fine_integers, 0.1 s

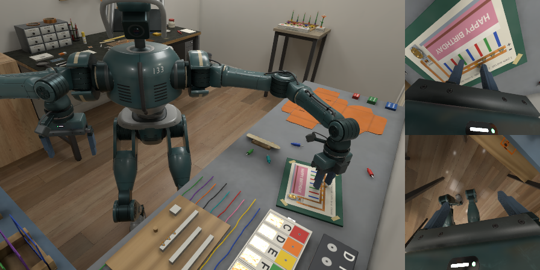R 363 -204 132, 0 0 -100, 0 -100 0, 110. L 478 572 29, -1 1 -100, -27 96 1, 38. Base. Camera 1031 80 635, -81 13 -57, 14 99 3
36342,-20360,13187,31414,-1,4,11000,47814,57193,2949,4213,-31076,-209,3796,0,0,0

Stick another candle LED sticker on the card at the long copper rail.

36343,-20363,13177,31415,-3,3,11000,47948,57184,2949,4495,-31106,-290,3796,0,-3,0
